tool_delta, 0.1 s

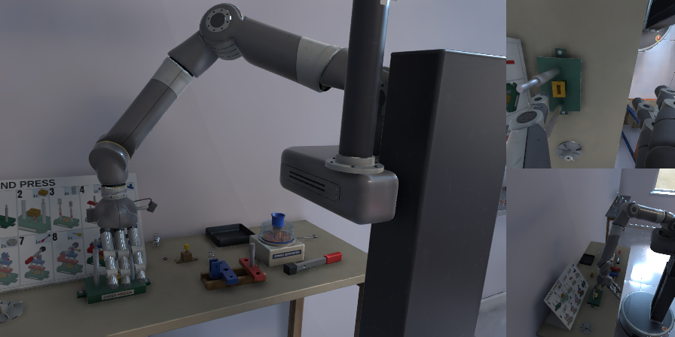R -313 454 918, 6 100 -4, 46 -6 -88, 152, tips 0 -88 178, 30 113 166, 0 88 179, -30 114 166. Base. Camera 558, 1 20 98, 100 -5 0

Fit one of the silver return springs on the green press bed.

R500500500t500495497i500511492m500502499r500511491 B500500500
